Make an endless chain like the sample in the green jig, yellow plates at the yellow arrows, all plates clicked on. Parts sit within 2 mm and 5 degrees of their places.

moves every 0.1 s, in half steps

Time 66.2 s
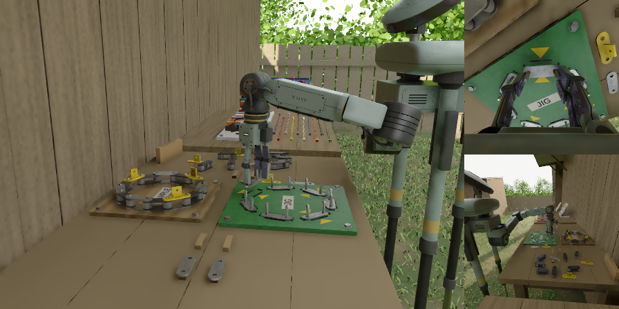C514 R518583523500600500562500578057e600541491

R500516500
R498510500
hold
R500502502
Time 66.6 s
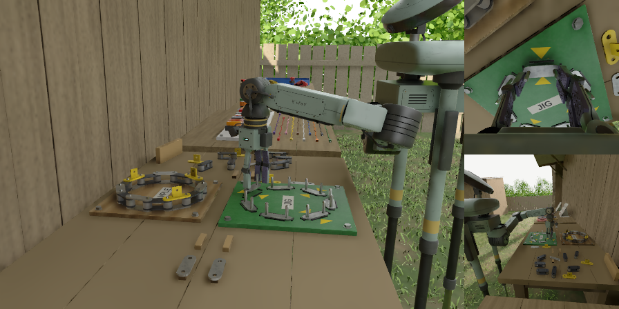C514 R518586523500600500562500578057e600542490

hold
R500500500
R500500500
R500508500
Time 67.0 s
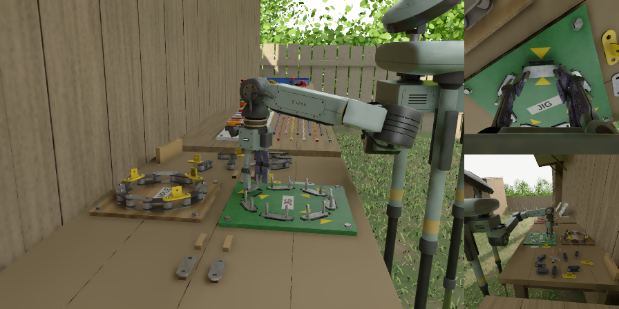C514 R518586523500600500562500578057e600542490

R502514502500502500500
R502516500
R500516500
R500512500
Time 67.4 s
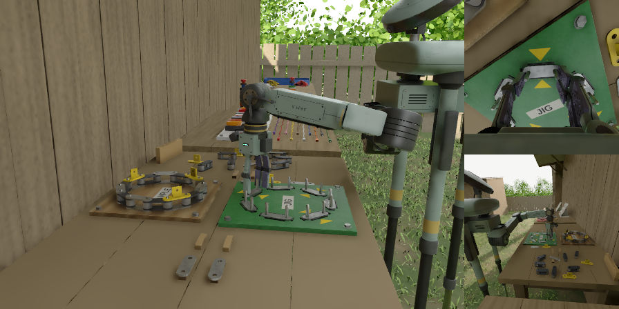C514 R518590523500600500563500578057e601544490

R500508500
hold
hold
R500500500
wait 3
R500500500500500500511
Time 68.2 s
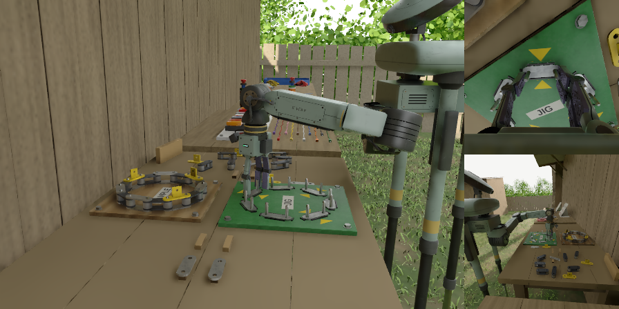C514 R518590523500600500563500578057e601545490

hold
hold
hold
hold
hold
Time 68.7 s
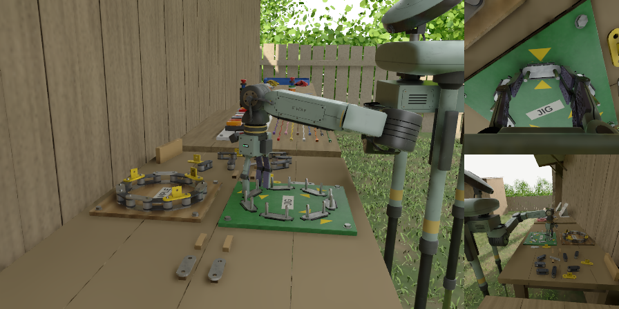C514 R518590523500600500563500578069e601545490

R500478500
R497458505500504500465
R483452533500520500500
R465456564500540500500
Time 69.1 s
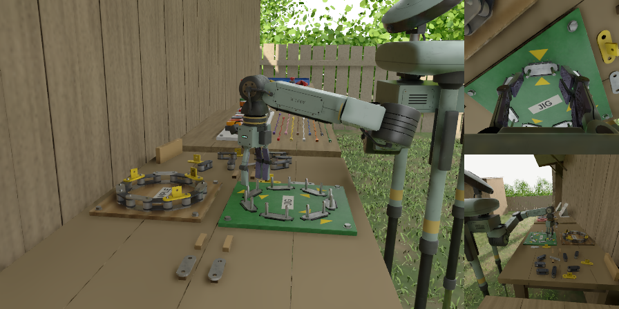C514 R517583526500600500568500574064e598541491

R452472590500552498500
R446490605500556500500
R444502606500556500500
R442502606500556500500
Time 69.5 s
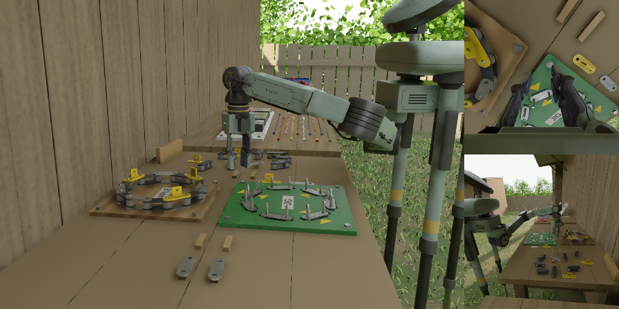C514 R505579547500600500592500540033e579540500

R442500608500558500500
R443500610500558502500
R443500608502558502500
R442502606502558500500
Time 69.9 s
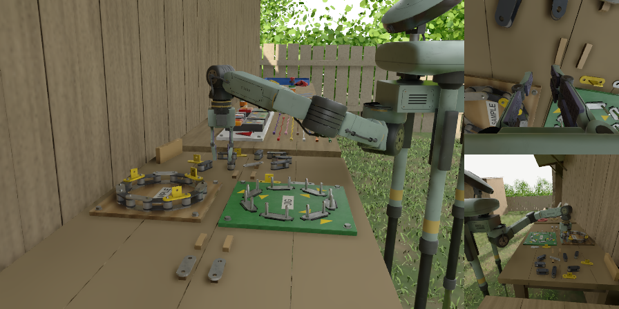C514 R493579571501600500600499497034e560540515

R440502608502558500500
R442504606502556502500
R454516588500548502500
R468528561500538502500
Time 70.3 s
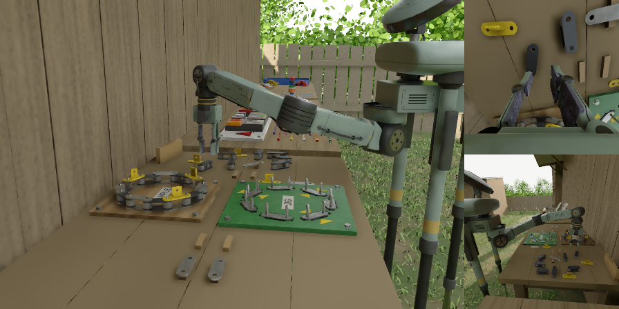C514 R481581593501600500591499458034e546542535

R481530531502522502500
R492524507
R500516500
R500512498
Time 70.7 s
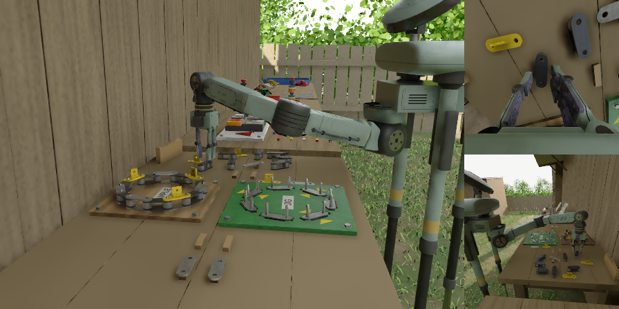C514 R478586597500600500586500449034e543545537

hold
hold
hold
R500514500
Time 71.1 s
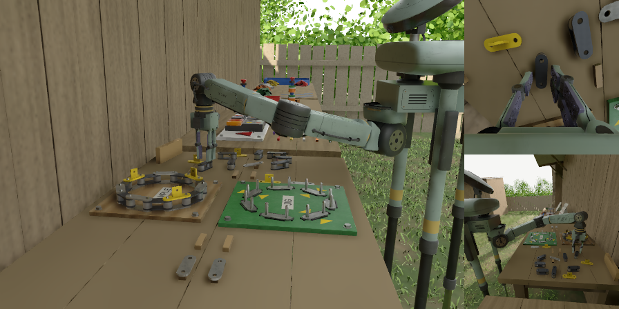C514 R478587597500600500586500449034e543545537

R500528500
R500536500
R500534500
R500522500
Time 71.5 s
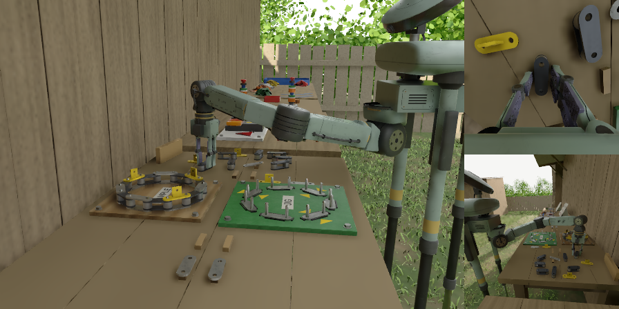C514 R478594597500600500586500449034e543549536

R500510500
R500504500
hold
R500500500500500500481
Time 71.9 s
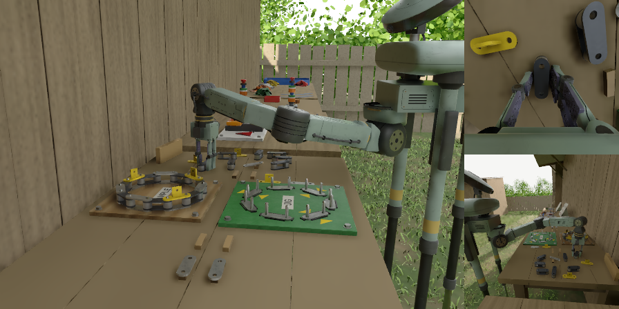C514 R478595597500600500586500449034e543549535

hold
hold
hold
hold
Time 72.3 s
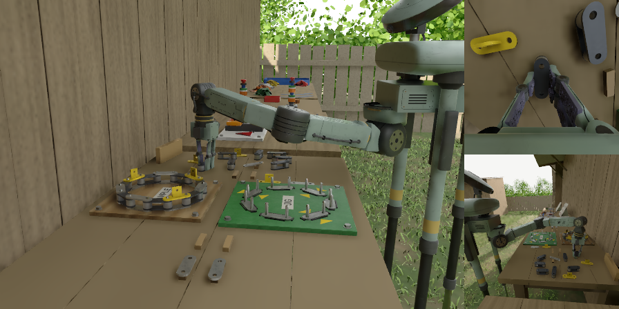C514 R478595597500600500586500449023e543549535

hold
hold
hold
hold
hold
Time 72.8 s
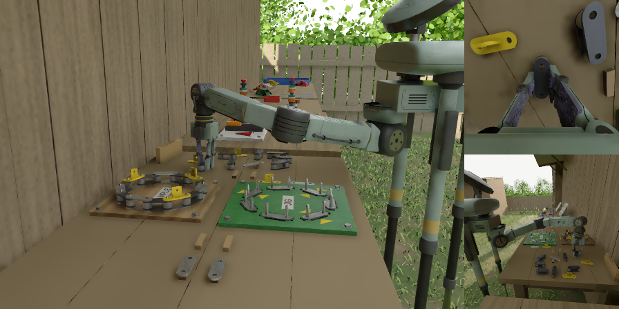C514 R478595597500600500586500449023e543549535

R500482500
R501458496500498500500
R505430487500494500500
R512414474500490500500
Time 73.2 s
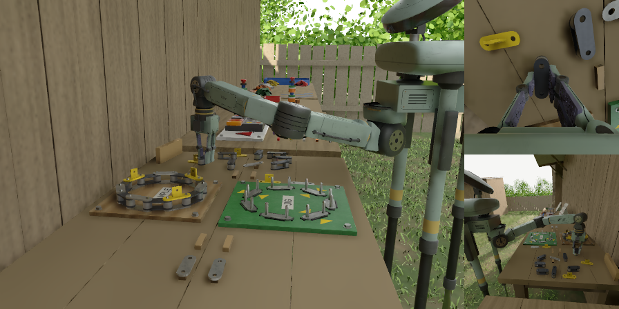C514 R479587595500600500587500451023e544545536

R521418449500490500500
R528430426500488500500
R536448410500488500500
R540468402500490500500
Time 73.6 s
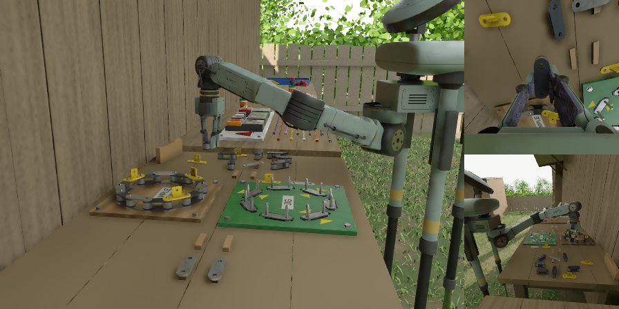C514 R485572581499600500591501459023e552538526

R541486396498490498500
R542494394498488498500e568484431
R542500394500488498500e574482434
R541500396500488500500
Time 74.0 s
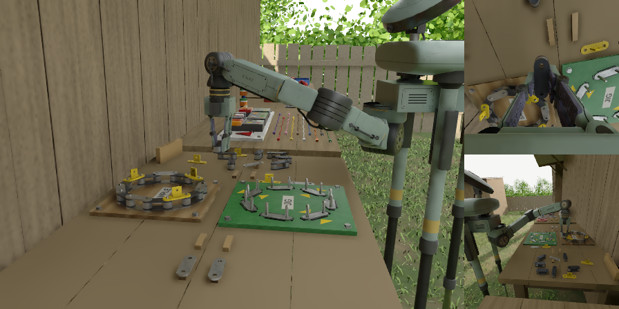C514 R494570558500600500594500467023e567535511

R541500396500488500500
R542498394500490498500
R541498396500490498500
R541500396498488500500
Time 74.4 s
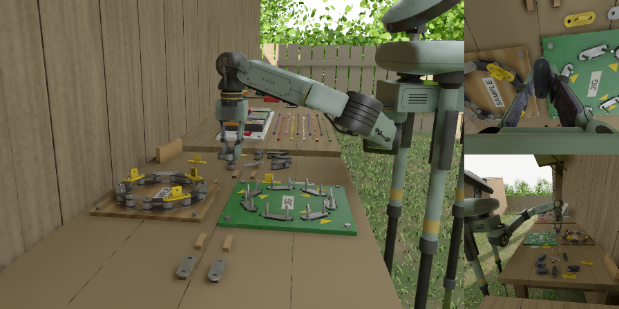C514 R503570535500600501597501475023e582537500

R542504394498488500500
R540510400500488500500e573486475
R530528427500490500500e559488482
R518540457498494500500e532508486
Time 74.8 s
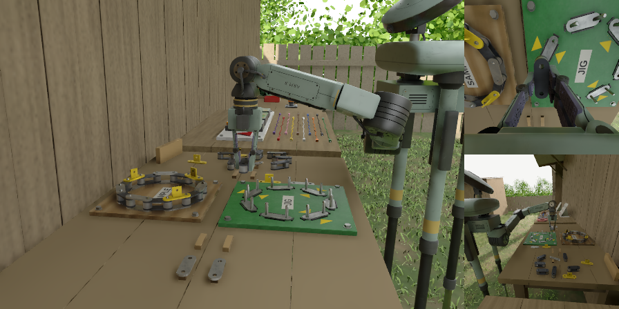C514 R511573515499600501599501483023e596536494

R506540481e512516490
R501528496
R502516500
R500508500
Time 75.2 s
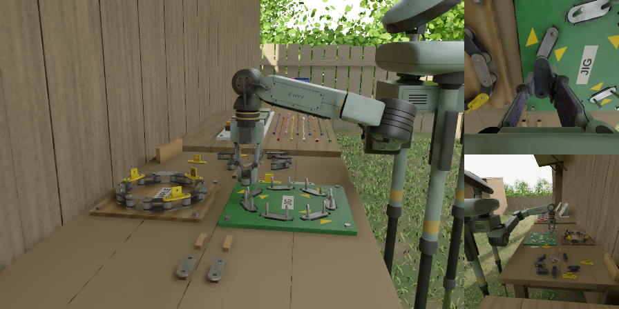C514 R512580513500600500599500484023e598539492

hold
R500500500
hold
hold
R500504500500498500500
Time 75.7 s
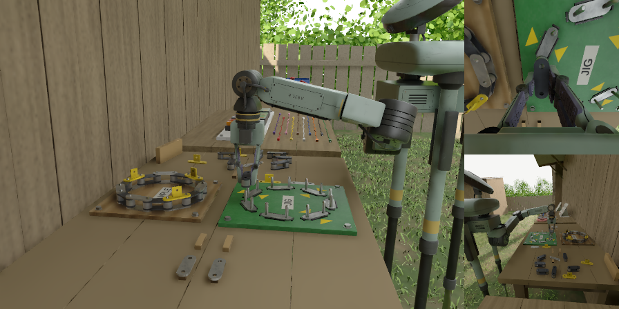C514 R512580513500600500599500484023e598540492

R498510500
R498514498
R500512500
R502512500
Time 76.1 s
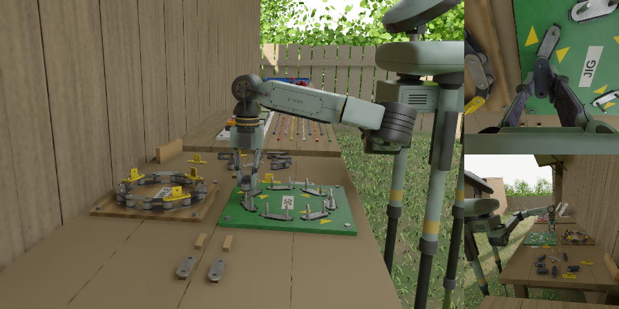C514 R512583512500600500599500485023e598541491

R500514500
R500520500
R500526500
R500526500
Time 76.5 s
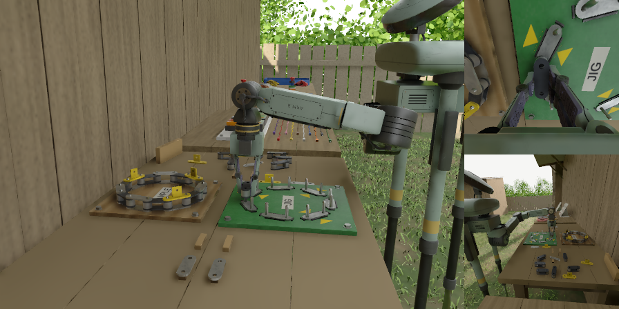C514 R512588512500600500599500485023e598543491

R500520500
R500514500
R500508500
hold
R500502500500500500500
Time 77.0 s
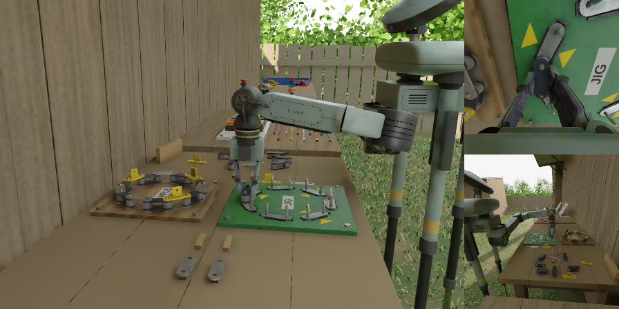C514 R512591512500600500599500485023e599545490

hold
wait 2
R500502500500500500511
hold
hold
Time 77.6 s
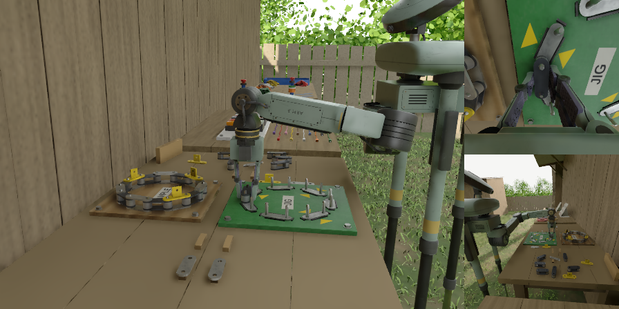C514 R512591512500600500599500485030e599545490

hold
hold
R500498500
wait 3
R500480500
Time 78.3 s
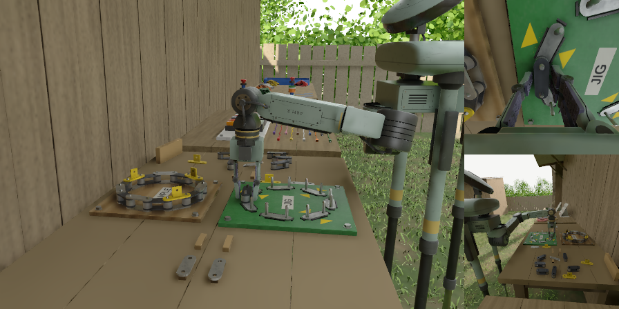C514 R512591512500600500599500485034e599545490

R501458506
R497446530
R493450560500498500500
R489468590
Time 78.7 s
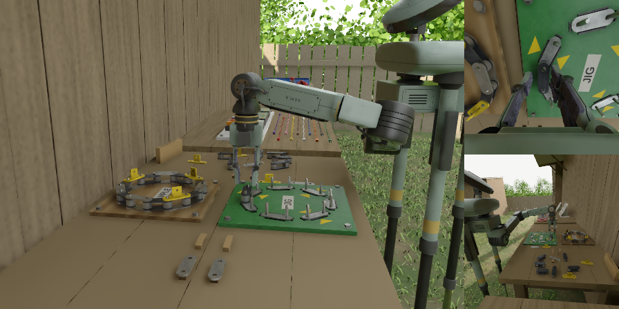C514 R511581519500600500599500486034e596539493

R486486610
R486498618500498500500
R487502614
R487502614
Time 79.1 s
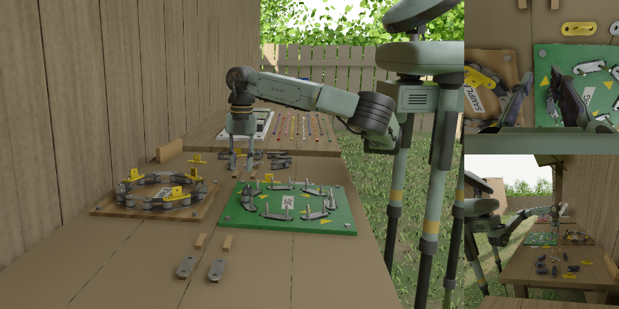C514 R509579543500600500599500487034e585536498

R485500617500498500500
R485500615
R487500614502498500500
R487500614
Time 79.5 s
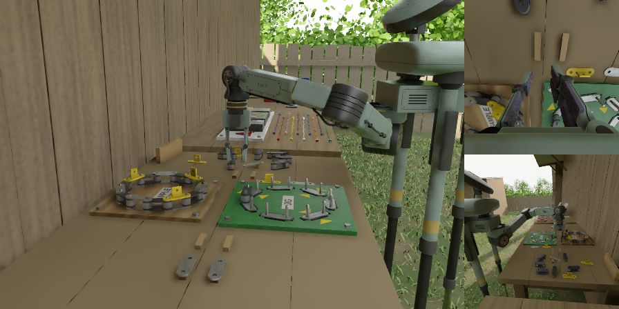C514 R505580569500600499599500488034e571532509

R485500615
R485500615502498500500
R488504612e434512567
R491516590e443526553
